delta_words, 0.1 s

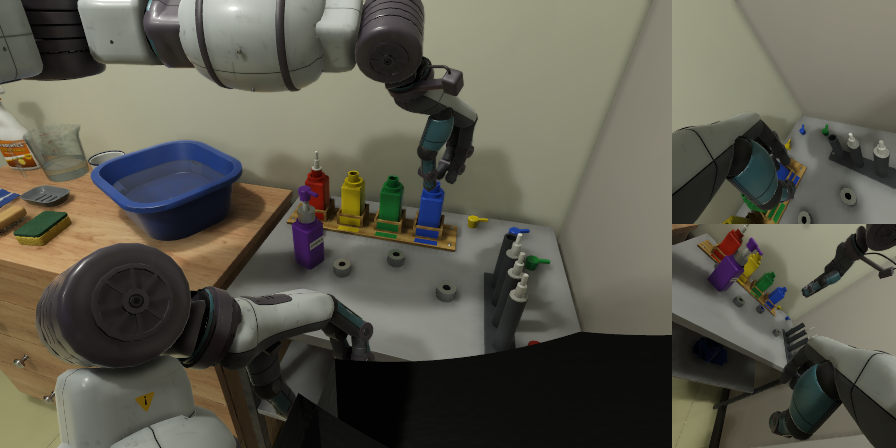R -19 395 248, 35 92 -17, 68 -12 72, 50, tips 22 23 154, 30 93 155, 6 93 154. L 169 294 568, 0 100 0, -77 0 -64, 24, tips 21 -35 153, 30 -80 154, 6 -80 154. Base. Camera 1306, -1 57 82, 100 2 0

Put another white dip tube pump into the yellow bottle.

R right 0 tipaway 0 open 1t500500500i500499500m500500500 L right 42 down 8 near 38 cw 2 close 1t500500500i500500500m500500500 B500500500
